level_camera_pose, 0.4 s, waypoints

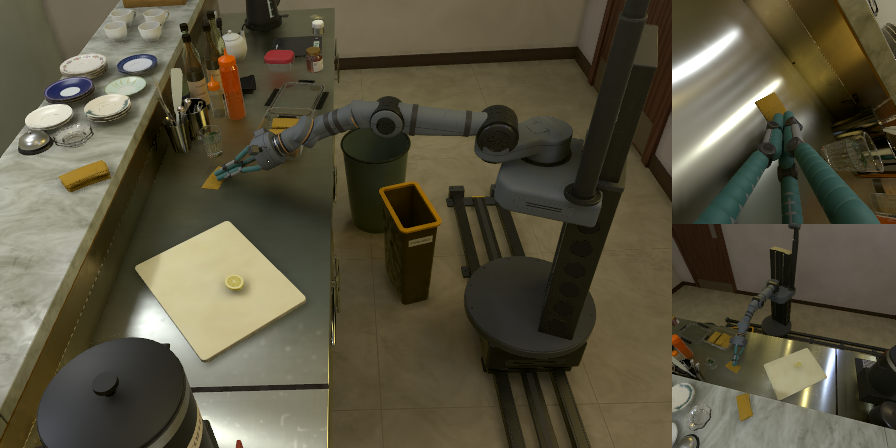R -398 1008 1395, -91 42 -6, -41 -91 -3, 2. Base. Camera 1807, -4 66 75, 100 5 0
R400752599409542494459409497002 B500500500

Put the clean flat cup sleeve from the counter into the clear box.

R406754597410544494456410496000
